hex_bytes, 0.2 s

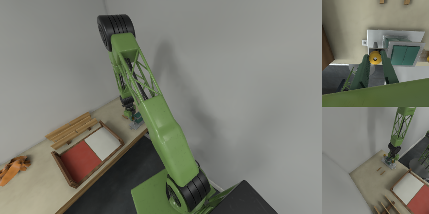R -261 778 666, 0 100 0, 36 0 93, 27. Camera 882, 0 69 73, 100 0 0

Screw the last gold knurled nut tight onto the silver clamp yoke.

8018018008177F2BDBD57
